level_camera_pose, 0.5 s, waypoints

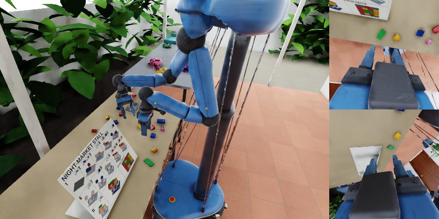R -185 689 961, 31 85 -43, 95 -26 17, 48. L -68 663 795, 0 100 0, 28 0 96, 50. Base. Camera 898, 3 55 83, 100 -5 0
R454672490531585457595474517048 L483666449500600500528500596050 B500500500

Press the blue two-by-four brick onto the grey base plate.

R469683508505600497581497558048
